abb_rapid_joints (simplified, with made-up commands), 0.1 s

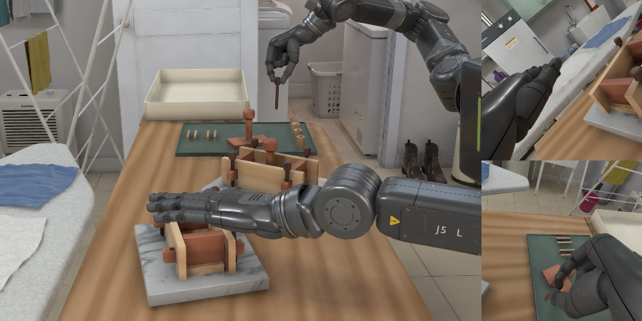R joints 62 114 -33 124 85 -70 73, 373 -478 204, 25 17 -95, 70 -71 5, 3, tips 16 33 124, 16 59 125, 7 45 63, -10 43 56, -22 41 51. L joints 98 48 -90 86 94 -24 -5, 669 154 111, 38 -30 -87, -67 56 -49, 29, tips 55 -104 74, 26 -141 101, 4 -155 100, -17 -145 97, -40 -123 85. Torso joints 203. Base. Camera 806 837 506, -23 -91 -35, -97 25 0
T_ROB_R: MoveAbsJ [62.3,114.0,-33.0,123.9,84.6,-70.5,72.8], v10, fine, tool0;
T_ROB_R: g_MoveTo 3.2;
T_ROB_R: Set_thumb [15.6,33.4,123.9];
T_ROB_R: Set_index [16.4,58.5,124.8];
T_ROB_R: Set_middle [6.8,44.6,63.1];
T_ROB_R: Set_ring [-10.0,43.3,55.6];
T_ROB_R: Set_little [-21.8,41.5,51.3];
T_ROB_L: MoveAbsJ [98.4,48.0,-90.3,85.6,94.4,-24.3,-4.7], v10, fine, tool0;
T_ROB_L: g_MoveTo 29.2;
T_ROB_L: Set_thumb [55.3,-103.9,74.4];
T_ROB_L: Set_index [26.1,-140.7,100.5];
T_ROB_L: Set_middle [4.1,-155.5,99.9];
T_ROB_L: Set_ring [-17.4,-145.1,97.1];
T_ROB_L: Set_little [-40.2,-122.7,85.2];
Set_torso [203.4];
Set_base [0.0,0.0,0.0];

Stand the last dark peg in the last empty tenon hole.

T_ROB_R: MoveAbsJ [54.8,104.6,-21.2,124.9,80.6,-78.1,77.3], v500, fine, tool0;
T_ROB_R: g_MoveTo 0.0;
T_ROB_R: Set_thumb [17.0,44.6,120.1];
T_ROB_R: Set_index [17.8,47.2,121.0];
T_ROB_R: Set_middle [6.8,44.7,63.1];
T_ROB_R: Set_ring [-10.2,43.6,55.3];
T_ROB_R: Set_little [-21.4,41.5,51.3];
T_ROB_L: MoveAbsJ [97.4,49.7,-89.3,84.1,96.4,-24.7,-7.6], v200, fine, tool0;
T_ROB_L: g_MoveTo 29.5;
T_ROB_L: Set_index [26.4,-143.5,96.9];
T_ROB_L: Set_little [-39.9,-122.3,85.8];
Set_torso [204.3];
